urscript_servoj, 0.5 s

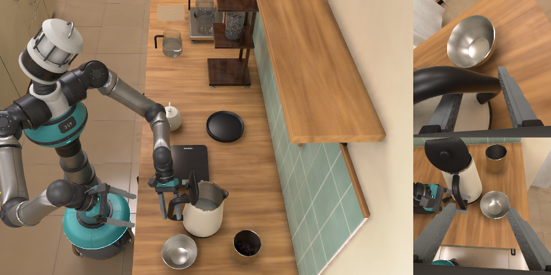R joints 66 30 -27 94 -107 93 3, 529 -80 343, 43 58 -69, 70 -70 -16, 77. L joints 39 31 -41 98 -137 64 -26, 545 68 109, 58 -39 -71, -79 -47 -39, 47. Torso joints 350. Camera 1018 -351 1386, -39 48 -79, 74 67 4
servoj([1.1515, 0.5208, -0.4696, 1.6335, -1.8677, 1.6165, 0.0543]) # right
rq_move(8) # right
servoj([0.6891, 0.5472, -0.7169, 1.7157, -2.3844, 1.1122, -0.4518]) # left
rq_move(106) # left
set_torso([0.350])

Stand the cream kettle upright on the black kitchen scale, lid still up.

servoj([1.1494, 0.5226, -0.4688, 1.6387, -1.8672, 1.6163, 0.0562]) # right
servoj([0.5289, 0.8928, -0.5937, 2.0786, -2.1613, 1.0965, -0.5325]) # left
rq_move(125) # left
